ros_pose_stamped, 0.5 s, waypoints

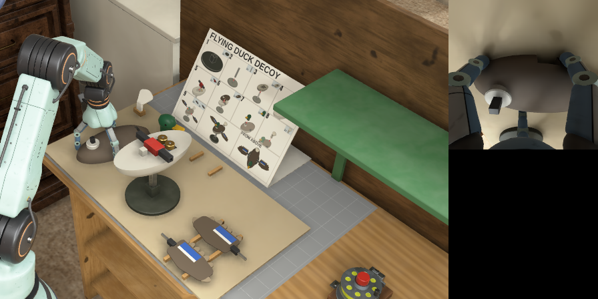R 400 267 23, 1 1 -100, 85 -52 0, 128, tips 0 -69 148, 65 35 148, -64 35 147. Base. Camera -365 -949 1268, 54 52 -66, 72 -69 6
pose: {position: {x: 0.3998, y: 0.2668, z: 0.0234}, orientation: {x: -0.873, y: -0.488, z: -0.005, w: 0.001}}
gripper: {position: 0.1282}
thumb: {thumb_x: 0.0000, thumb_y: -0.0690, thumb_z: 0.1476}
index: {index_x: 0.0651, index_y: 0.0350, index_z: 0.1483}
middle: {middle_x: -0.0643, middle_y: 0.0353, middle_z: 0.1473}
base: {forward: 0.0000, left: 0.0000, turn_left: 0.000}

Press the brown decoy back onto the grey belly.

pose: {position: {x: 0.3999, y: 0.2664, z: 0.0410}, orientation: {x: -0.872, y: -0.489, z: -0.004, w: 0.000}}
gripper: {position: 0.1097}
thumb: {thumb_x: 0.0000, thumb_y: -0.0607, thumb_z: 0.1488}
index: {index_x: 0.0485, index_y: 0.0320, index_z: 0.1507}
middle: {middle_x: -0.0456, middle_y: 0.0267, middle_z: 0.1503}
base: {forward: 0.0000, left: 0.0002, turn_left: 0.000}
